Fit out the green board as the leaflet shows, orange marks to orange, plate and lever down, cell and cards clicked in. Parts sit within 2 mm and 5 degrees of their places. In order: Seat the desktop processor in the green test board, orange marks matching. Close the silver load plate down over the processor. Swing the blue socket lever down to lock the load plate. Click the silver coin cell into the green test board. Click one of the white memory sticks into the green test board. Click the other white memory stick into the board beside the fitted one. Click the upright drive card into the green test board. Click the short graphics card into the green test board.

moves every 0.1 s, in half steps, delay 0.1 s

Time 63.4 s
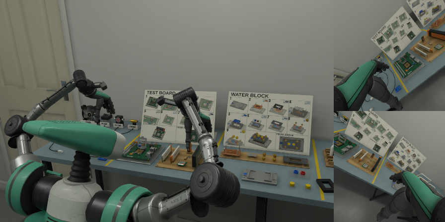C519 R520616509500600500546500589096t515488623i521606624m504606625r487607622l472604602e526602410 L425612574501600500454501411096t515512623i521394624m504394625r487393622l472396602e343611542

hold
R498496499 L498496499
R500488497e497488497 L500488497e505498504
R498480496e494476492 L498478496e506494505
R498472496501500498500e493464489 L498470496501500498500e505484504
R498466496e492454488 L498464496e503474500
R497458497e489442488 L498458496e503464497
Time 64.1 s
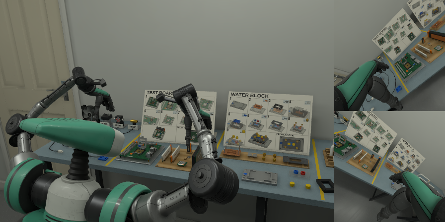C519 R520613508500600500546500589096t515488623i521606624m504606625r487607622l472604602e524597409 L425608574501600500454501411096t515512623i521394624m504394625r487393622l472396602e344609543

R498452499e486436488 L498454499502500501500e502460494
R498446499e486436491 L498448499e508456494
R501448498e486440491 L500448500e508458494
R500454500e489444491 L500454500e504460493
R500460500e492446491 L501460498e501460493
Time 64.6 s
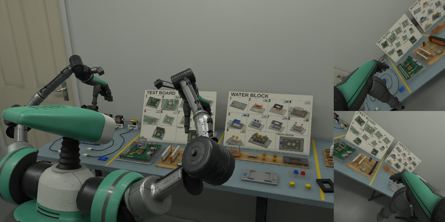C519 R520599507500600500546500589096t515488623i521606624m504606625r487607622l472604602e521581407 L425595573501600501454502411096t515512623i521394624m504394625r487393622l472396602e346598541

R500456500503500500500e491444489 L500454500e502458491
R501454498e489442491 L500454500e502458491
R500454500e490442494 L498456499e501458490
R500460500e491444495 L500460500e498458490
R500458500e491446495 L500458500e501458490
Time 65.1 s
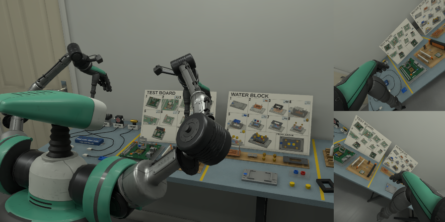C519 R520588507500600501546499589096t515488623i521606624m504606625r487607622l472604602e518566405 L425583573501600501454502411096t515512623i521394624m504394625r487393622l472396602e346587539

R500458500e493448496 L502458501e502460491
R500456500e491448498 L500456500e502460491
R500462500e493450496 L500460500e499462492
R500460500e493450499 L500460500e502462491
R500460500e493450499 L502460501e504462493
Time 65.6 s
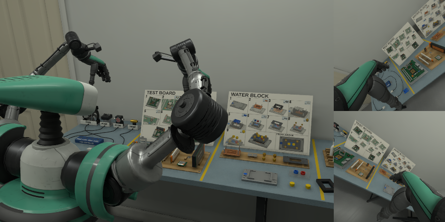C519 R520577507500600501546499589096t515488623i521606624m504606625r487607622l472604602e516552404 L425572573501600501454502411096t515512623i521394624m504394625r487393622l472396602e347576537

R500458500500500500500e493450499 L500460500e504462493
R500462500e494452498 L500460500e501462493
R500458500e494450500 L500458500e504460493
R502458501e494450500 L500458500e504460493
R502456501e494450500 L502458501e504460493
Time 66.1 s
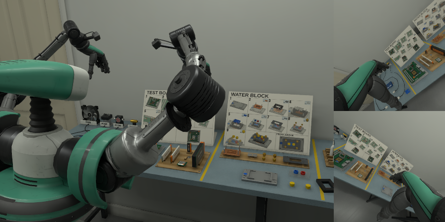C519 R520566508500600501546499589096t515488623i521606624m504606625r487607622l472604602e514540403 L425561573501600501454502411096t515512623i521394624m504394625r487393622l472396602e348566535

R500456500e494452500 L502458501e505460494
R500460500500500500500e494454500 L500460500e504462495
R500460500e494454500 L500460500e504462495
R502460501e496454502 L499458502e504462495
R500458500500500500500e497454500 L502458501e505462497
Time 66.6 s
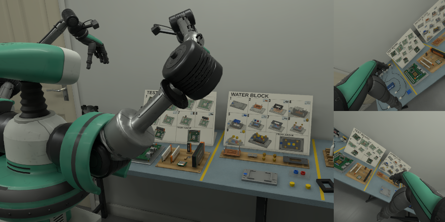C519 R520555508500600500546500589096t515488623i521606624m504606625r487607622l472604602e513527403 L425551573501600501454501411096t515512623i521394624m504394625r487393622l472396602e349556533

R500460500e497454500 L502460501e505462497
R500458500e497454500 L500460500e505462497
R502458501e497454503 L499458502e505462497
R502458501e499454502 L500458500497500500500e507464498
R502460501e499454502 L502458501e508464499
